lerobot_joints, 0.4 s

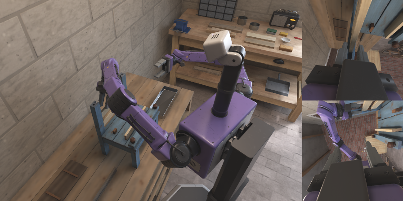R joints 94 58 80 90 27 -76 15, 528 -124 410, -9 100 0, 0 0 -100, 66. L joints 128 14 41 68 -16 -123 5, 567 237 351, -17 45 -88, -94 -35 0, 28. Torso joints 781. Base. Camera -212 657 1196, 51 -51 -69, -70 -71 0
{"right_j1.pos": 94.3, "right_j2.pos": 58.4, "right_j3.pos": 80.3, "right_j4.pos": 89.9, "right_j5.pos": 26.5, "right_j6.pos": -75.9, "right_j7.pos": 14.5, "right_grip.pos": 70, "left_j1.pos": 127.7, "left_j2.pos": 14.3, "left_j3.pos": 41.3, "left_j4.pos": 68.4, "left_j5.pos": -16.0, "left_j6.pos": -122.7, "left_j7.pos": 5.0, "left_grip.pos": 30, "t1.pos": 780.7, "forward.pos": 0.0, "left.pos": 0.0, "turn_left.pos": 0.0}

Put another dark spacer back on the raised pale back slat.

{"right_j1.pos": 94.3, "right_j2.pos": 58.5, "right_j3.pos": 80.3, "right_j4.pos": 89.9, "right_j5.pos": 26.5, "right_j6.pos": -75.9, "right_j7.pos": 14.5, "right_grip.pos": 70, "left_j1.pos": 131.2, "left_j2.pos": 19.8, "left_j3.pos": 47.2, "left_j4.pos": 75.4, "left_j5.pos": -16.9, "left_j6.pos": -111.2, "left_j7.pos": 3.4, "left_grip.pos": 30, "t1.pos": 780.7, "forward.pos": -0.2, "left.pos": 0.0, "turn_left.pos": 0.0}
